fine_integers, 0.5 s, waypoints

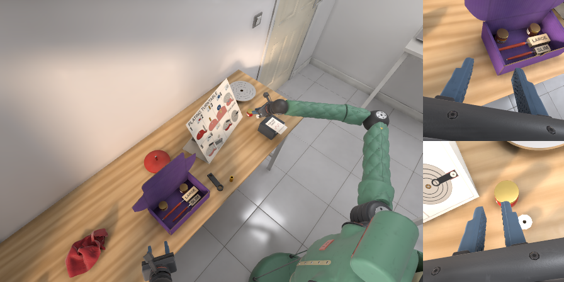R 852 -499 92, 67 -4 -74, -4 -100 1, 21. L 638 443 238, 68 -40 -62, -50 -86 0, 51. Base. Camera 385 471 1249, 36 -43 -82, -73 -68 4
85163,-49861,9190,29026,-553,11226,2145,63823,44280,23849,25445,-6840,12390,5099,0,0,0

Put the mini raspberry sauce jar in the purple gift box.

85151,-52629,8834,29386,-1035,10385,2145,63822,44262,23814,25445,-6833,12387,5099,-1,1,-4
